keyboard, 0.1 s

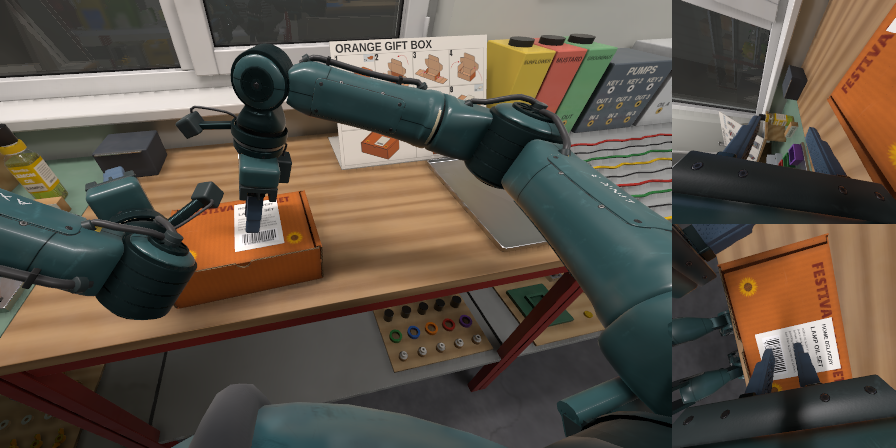R -133 300 341, -25 97 -6, -25 0 97, 27. L -289 245 320, -59 19 78, 12 98 -15, 63. Base. Camera 1207, 0 68 74, 100 0 0

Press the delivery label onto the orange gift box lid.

R> f5 s1 L> a16 r6 w5 z15
